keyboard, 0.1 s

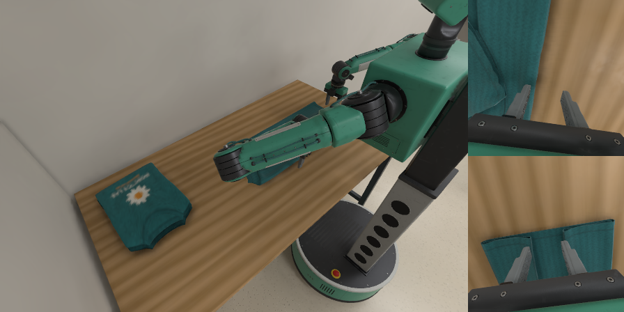R 510 819 1170, 1 100 0, 63 0 -78, 50. L 235 831 760, -1 100 0, 62 1 -79, 50. Base. Camera 884, -4 72 70, 100 5 0

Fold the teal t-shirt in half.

R> a4 r9 w6 L> d7 r12 w15
